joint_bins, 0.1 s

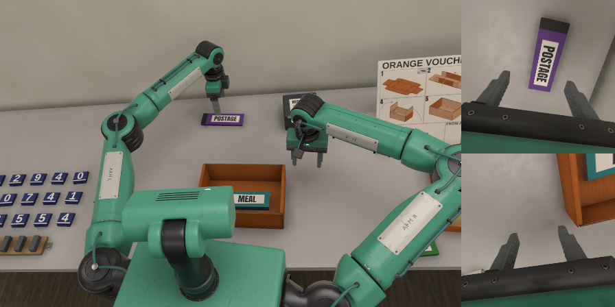R joints 116 42 -103 110 -71 87 -114, 525 -171 124, 0 0 -100, 0 100 0, 60. L joints 100 16 -94 50 99 -96 -52, 774 156 106, -1 -1 -100, 100 7 -1, 84. Torso joints 452. Base. Camera -218 -230 1070, 60 24 -76, 21 -97 -14

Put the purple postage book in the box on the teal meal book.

128 128 128 128 128 128 128 139 128 128 128 128 128 128 128 195 128 128 128 128
